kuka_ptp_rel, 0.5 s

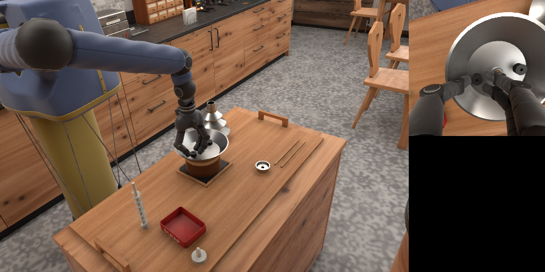R joints 106 21 -116 109 -66 7 113, 693 -20 140, 0 0 -100, 44 90 0, 24, tips 0 -24 176, 15 22 178, -15 22 178. Torso joints 715. Base. Camera 1296 -820 863, -47 69 -55, 85 51 -8

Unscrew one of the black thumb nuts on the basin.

PTP_REL {A1 -2.82, A2 0.85, A3 3.33, A4 -0.44, A5 -3.25, A6 -1.78, A7 34.30}
GRIP(15.0)
SET_thumb({thumb_x 0.0, thumb_y 0.2, thumb_z 0.1})
SET_index({index_x 0.0, index_y -9.1, index_z 0.1})
SET_middle({middle_x 0.0, middle_y -6.5, middle_z -0.2})
